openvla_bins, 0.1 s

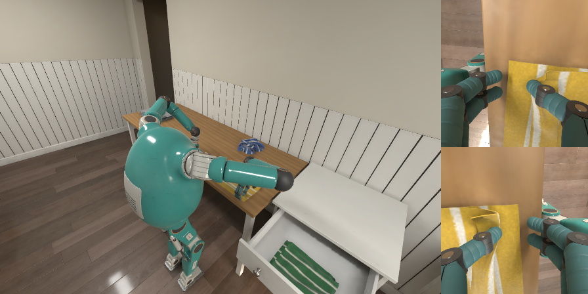R 129 299 1133, -16 90 41, -69 20 -70, 30, tips 0 -24 146, 12 23 147, -12 23 147. L -218 99 1424, -15 90 42, 69 -21 70, 29, tips 0 24 146, 12 -23 147, -12 -22 147. Base. Camera 1666, 5 -85 -52

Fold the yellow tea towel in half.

126 129 126 128 128 128 61 128 128 128 128 128 128 128 128 128 126 130 126 128 128 128 59 128 128 128 128 128 128 128 128 128 128 128 128
